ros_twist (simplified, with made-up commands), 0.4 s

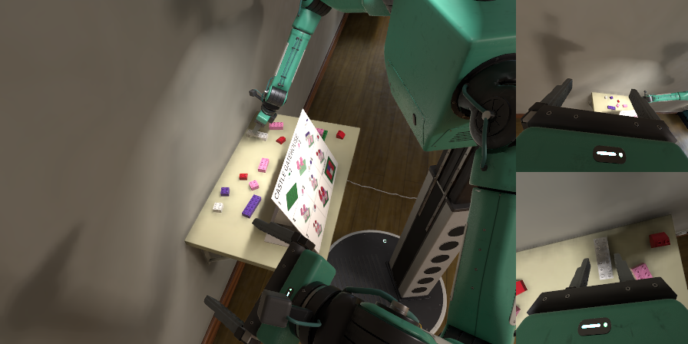R 491 -513 62, 41 -21 -89, -46 -89 0, 47. L 537 420 636, 65 -68 -34, -61 -73 30, 110. Base. Camera 491 637 1065, 1 -66 -75, -99 7 -8

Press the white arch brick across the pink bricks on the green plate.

right_twist: {linear: {x: 0.007, y: -0.004, z: -0.026}, angular: {x: 0.00, y: 0.02, z: 0.00}}
right_gripper: {position: 0.047}
left_twist: {linear: {x: 0.000, y: 0.000, z: 0.000}, angular: {x: 0.00, y: 0.00, z: 0.00}}
left_gripper: {position: 0.110}
cmd_vel: {linear: {x: 0.000, y: 0.000}, angular: {z: 0.000}}
